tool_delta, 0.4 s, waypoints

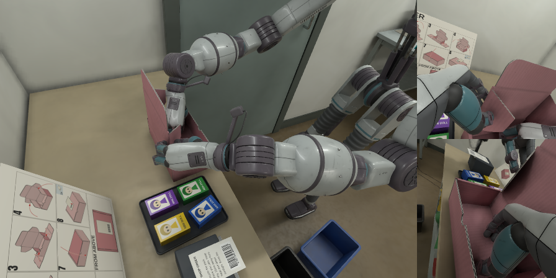R -71 650 580, 0 100 0, -19 0 -98, 55, tips 21 20 154, 30 96 154, 5 96 154. L -67 507 421, -38 59 71, 89 2 46, 17, tips 22 -42 151, 30 -79 153, 6 -80 153. Base. Camera 1474, 5 75 66, 100 -7 0

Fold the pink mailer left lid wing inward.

R500500509498500500485t500504499i500500500m500500500 L484496446500500500522t499514502i500490501m500491501 B500500500
